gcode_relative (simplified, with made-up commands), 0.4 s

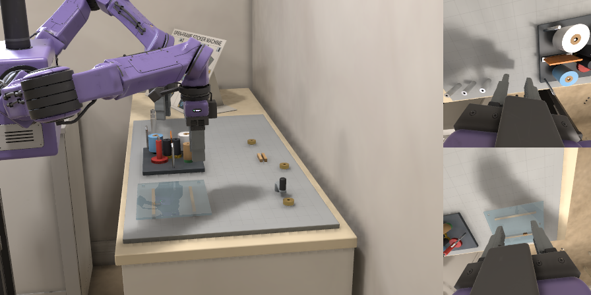R 443 -343 143, 0 0 -100, -10 -99 0, 58. L 425 129 107, 0 -1 -100, -45 -90 1, 35. Base. Camera 230 -1585 574, 20 93 -32, 98 -22 -2

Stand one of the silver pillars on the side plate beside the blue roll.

T2 G91 G1 X-14.3 Y74.5 Z-10.7 A-0.1 B-0.4 C-3.7 S35.2
